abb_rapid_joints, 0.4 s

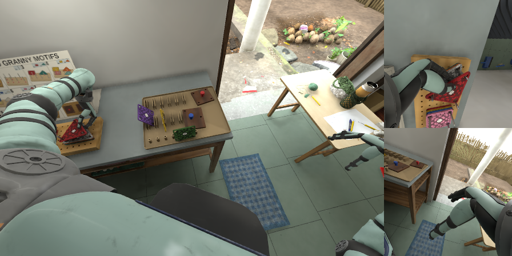R joints 19 22 32 108 110 -138 42, 421 -337 176, -15 40 -91, 94 34 0, 81, tips 13 -10 103, 18 89 104, 3 90 105. L joints 37 68 -50 41 127 -134 21, 253 610 84, -98 2 -20, -20 11 97, 2, tips 13 -32 104, 18 -46 105, 3 -47 105. Torso joints 285. Base. Head 20 54. Camera 103 26 618, 48 20 -85, 34 -94 -3
T_ROB_R: MoveAbsJ [19.4,21.8,32.1,108.2,110.0,-138.0,42.1], vmax, fine, tool0;
T_ROB_R: g_MoveTo 80.6;
T_ROB_R: Set_thumb [12.6,-10.3,103.3];
T_ROB_R: Set_index [17.8,89.0,104.3];
T_ROB_R: Set_middle [3.4,89.6,105.3];
T_ROB_L: MoveAbsJ [36.9,67.9,-49.6,41.2,127.5,-133.5,21.0], vmax, fine, tool0;
T_ROB_L: g_MoveTo 2.1;
T_ROB_L: Set_thumb [12.6,-31.9,104.2];
T_ROB_L: Set_index [17.6,-46.4,105.3];
T_ROB_L: Set_middle [3.0,-46.8,104.9];
Set_torso [284.9];
Set_base [0.0,0.0,0.0];
Set_head [19.9,53.9];

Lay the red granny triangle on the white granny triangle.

T_ROB_R: MoveAbsJ [19.4,21.8,32.1,108.3,110.1,-138.0,42.2], vmax, fine, tool0;
T_ROB_L: MoveAbsJ [29.2,74.5,-43.5,52.6,126.8,-122.2,16.6], vmax, fine, tool0;
T_ROB_L: g_MoveTo 0.0;
T_ROB_L: Set_thumb [12.6,-32.3,104.2];
T_ROB_L: Set_index [17.7,-46.3,105.3];
